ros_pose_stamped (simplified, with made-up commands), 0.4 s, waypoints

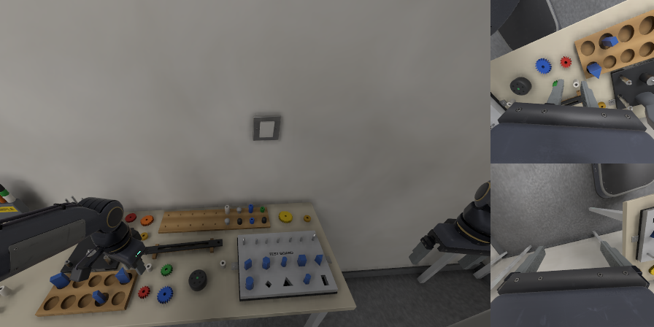R 268 -526 153, 0 0 -100, 19 98 0, 110. L 355 269 98, 0 0 -100, 45 89 0, 33. Base. Camera 58 -9 658, 79 -7 -60, -9 -100 0
right_pose: {position: {x: 0.2677, y: -0.5264, z: 0.1528}, orientation: {x: 0.098, y: 0.995, z: 0.002, w: 0.000}}
right_gripper: {position: 0.1100}
left_pose: {position: {x: 0.3549, y: 0.2692, z: 0.0980}, orientation: {x: 0.232, y: 0.973, z: -0.002, w: 0.002}}
left_gripper: {position: 0.0327}
base: {forward: 0.0000, left: 0.0000, turn_left: 0.000}

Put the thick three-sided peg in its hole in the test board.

right_pose: {position: {x: 0.2678, y: -0.5264, z: 0.1528}, orientation: {x: 0.098, y: 0.995, z: 0.001, w: 0.000}}
left_pose: {position: {x: 0.3613, y: 0.3214, z: 0.0841}, orientation: {x: 0.231, y: 0.973, z: 0.002, w: 0.001}}
base: {forward: -0.0002, left: 0.0002, turn_left: 0.000}
